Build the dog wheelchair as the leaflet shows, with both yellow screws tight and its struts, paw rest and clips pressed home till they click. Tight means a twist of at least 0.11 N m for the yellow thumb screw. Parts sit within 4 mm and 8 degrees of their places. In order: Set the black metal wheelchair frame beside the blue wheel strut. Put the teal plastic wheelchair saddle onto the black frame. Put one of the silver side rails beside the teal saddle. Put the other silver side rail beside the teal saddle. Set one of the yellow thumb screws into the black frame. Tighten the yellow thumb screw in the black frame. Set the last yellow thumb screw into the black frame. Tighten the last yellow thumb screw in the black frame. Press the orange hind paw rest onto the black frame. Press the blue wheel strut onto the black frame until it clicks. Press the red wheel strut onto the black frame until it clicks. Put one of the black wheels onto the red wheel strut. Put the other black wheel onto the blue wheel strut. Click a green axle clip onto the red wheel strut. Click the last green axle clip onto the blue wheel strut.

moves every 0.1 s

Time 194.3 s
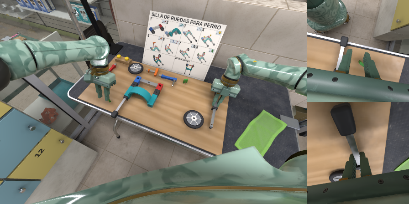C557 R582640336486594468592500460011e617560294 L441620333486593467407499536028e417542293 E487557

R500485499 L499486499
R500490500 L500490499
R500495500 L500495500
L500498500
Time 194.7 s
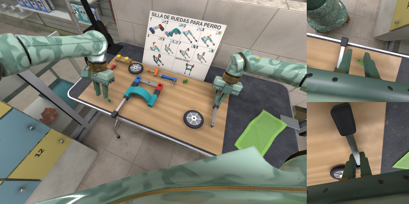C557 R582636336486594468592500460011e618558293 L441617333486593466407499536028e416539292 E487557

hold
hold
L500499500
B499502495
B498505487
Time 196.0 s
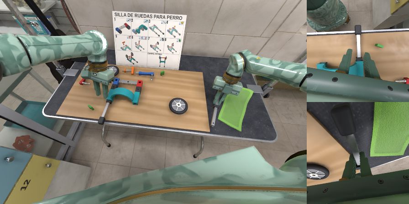C557 R582636336486594468592500460011e617558297 L441616333486593466407499536028e416539291 E487557

B492530423
B492531420
B493532419
B493532419
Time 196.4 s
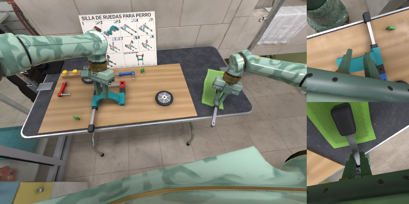C557 R582636336486594468592500460011e618558294 L441616333486593466407499536028e416539293 E487557

B492532420
B492531421
B493529424
B493528429
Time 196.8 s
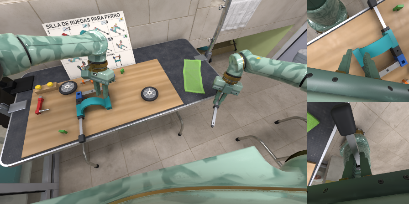C557 R582636336486594468592500460011e618558294 L441616333486593466407499536028e416539293 E487557

B493526435
B494523440
B495520447
B495518455
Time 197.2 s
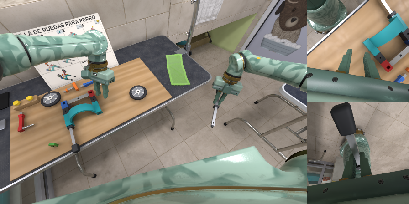C557 R582636336486594468592500460011e617558296 L441616333486593466407499536028e416539292 E487557

B496515463
B497511472
B498507482
B499503491
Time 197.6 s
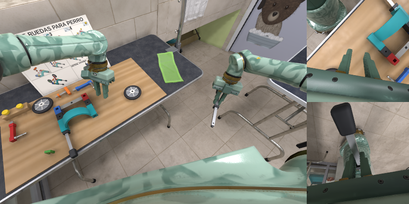C557 R582636336486594468592500460011e618558294 L441616333486593466407499536028e416539292 E487557

hold
hold
hold
hold
E504499
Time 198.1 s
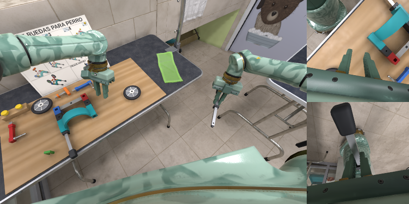C557 R582636336486594468592500460011e618558293 L441616333486593466407499536028e416539293 E487557

E524495
E554489
E586482
E605478
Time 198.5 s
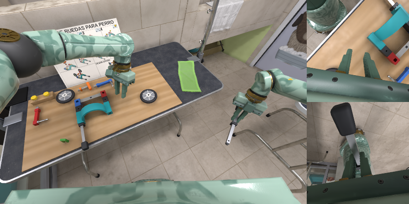C554 R604637313479594472580500439011e629559263 L466617343479593471418499557028e433540310 E501555

E606478
E586482
E554489
hold
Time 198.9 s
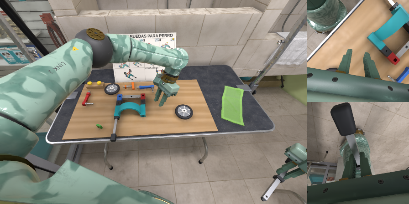C550 R625638272471594481554500416011e632560216 L507619347470593480442499582028e464541328 E521550

hold
hold
hold
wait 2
R494498503502500502500 L494501505500502499518
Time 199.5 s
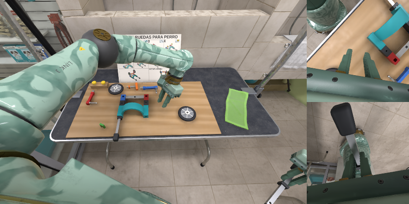C550 R626639269471594482552500415011e632560214 L509619347470593480444499583028e465541328 E522550

R487497508505501504500 L487504511500505499500
R478495514509502507500 L477507520501509498500
R470494519512503509500 L468509527501513497500
R466492522514504511500 L463511532501515497500
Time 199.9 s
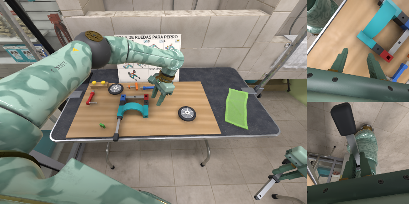C550 R619637274463593491550512415011e631561212 L502621354470594484453500588046e458543330 E522550

R464491523514505512500 L462511534501515497500
R464490523514506513500 L462511534501516497500
R464489522513507514500 L462511534502516497500
R464488521512508514500 L463511532502515497500
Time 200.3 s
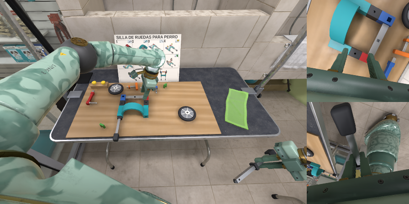C550 R602633285446583515538540416011e630564209 L483627370471596493477501597046e447548331 E522550

R464488520511508515500 L466510530501514497500e483506499
R466487520510509515500 L475508523501510498500
R467486519509510515500 L484505515501507498500
R468486518507511515500 L492502507
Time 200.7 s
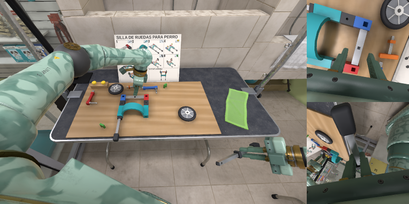C550 R587628294433566534517558420011e628570207 L471630380474597498493500600046e442551330 E522550

R469486517506511515500
R470485517505511516500
R472485516504512516500
R473486515502512515500
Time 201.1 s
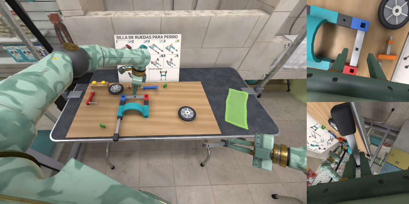C550 R574622302427547550489564424011e625576206 L471630380475597498494500600046e441551330 E522550

R474486514501512515500
R475487514500512515500
R476487513499513515500
R478488512498513515500
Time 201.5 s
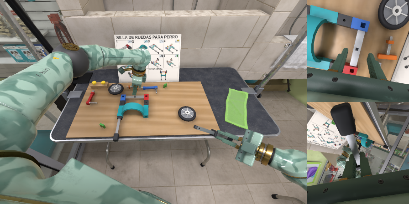C550 R563617308429531564461559429011e621583205 L471630380474597498494500600046e441551330 E522550

R478489512497512514500
R478490511496512514500
R479491511495512514500
R479493510494512513500
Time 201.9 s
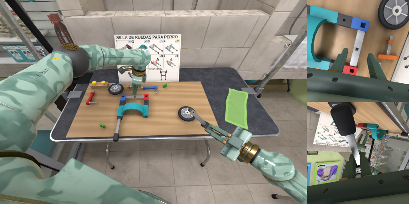C550 R554613313437520575438543435011e618587208 L471630380474597498494500600046e441551330 E522550

R479493509493512513500
R480494508492512512500e511479535
R482497507491512511500e503488531
R481500506489512511500e497497527
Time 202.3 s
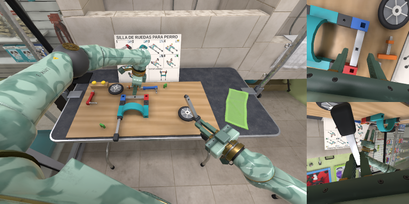C550 R545611317448518583420523445011e621580221 L471630380474597498494500600046e441551330 E522550

R480500505489511511500e492503525
R480501505488511509500
R479502504487511509500
R478504502486511508500
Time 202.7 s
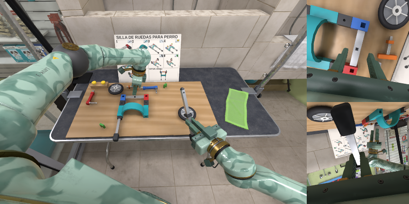C550 R537611319459527587410501457011e617582231 L471630380474597498494500600046e441551330 E522550

R478504501486511507500
R477504500485510506500
R476506498484509505500
R475507496483509504500e473511523
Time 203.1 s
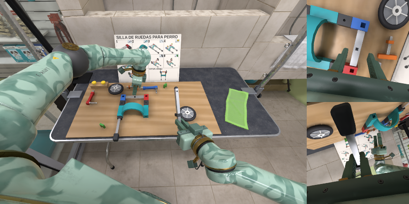C550 R528613320468540586405486471011e607589240 L471630380474597498494500600046e441551330 E522550

R474507495483508502500
R474507493482507500500
R473507491482507498500
R472506489482505497500
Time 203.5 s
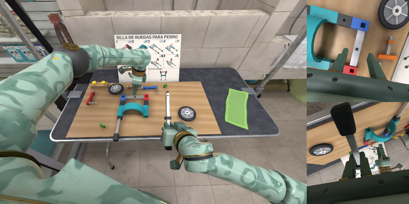C550 R515617317478563574403479489011e593594249 L471630380474597498494500600046e441551330 E522550

R471506488482504495500
R471505487483502492500e455505520
R471505486484500490500e454502519
R473504486486498489500e455500515
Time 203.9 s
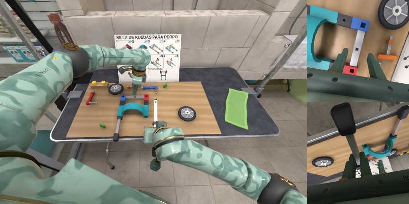C550 R502620311488582556401487497011e573597257 L471630380474597498494500600046e441551330 E522550

R475503487488497489500e458499511
R481502490491497492500
R488501493494498495500
R495500496497499497500
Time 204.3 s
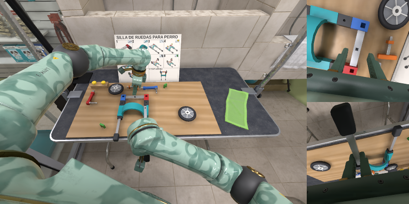C550 R494621307497590543400499494011e559596261 L471630380475597498494500600046e442551330 E522550

hold
R500500500
R500500500
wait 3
R501499499
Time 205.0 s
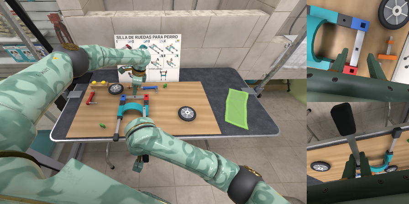C550 R493621307497591542400500494011e558596261 L471630380475597498494500600046e441551330 E522550

hold
hold
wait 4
L501500499
hold
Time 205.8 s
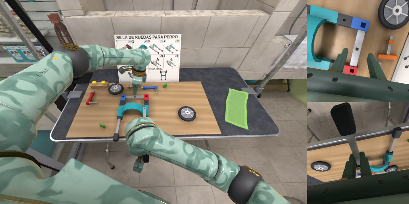C550 R494621307497591542400500494011e558596261 L471630380475597498494500600046e441551330 E522550

hold
hold
L499505499500501501500
L499513500
L498521500501501500500
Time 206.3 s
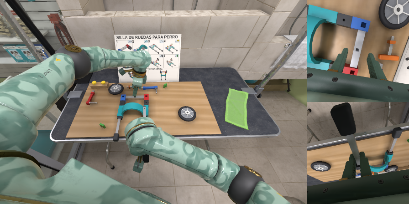C550 R494621307497590542400500494011e558596261 L471632380474596498495500600046e443553330 E522550

R500500500 L498525500
L498523500501501500500
L498519499501501500500
L498513499
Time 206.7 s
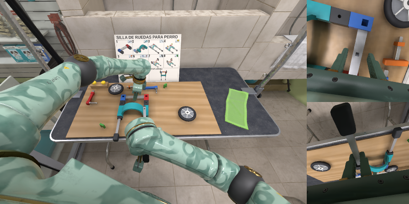C550 R494621307497591542400500494011e558596261 L470643380474596500496499600046e445559328 E522550

L499508500
L500504500
hold
hold
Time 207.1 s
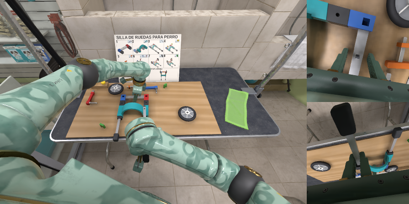C550 R494621307497590542400500494011e558596261 L470646380474596500496499600046e446561328 E522550

L500499499500500500460
L500499499500500500460
L500499500500500500460
L500499500500500500479
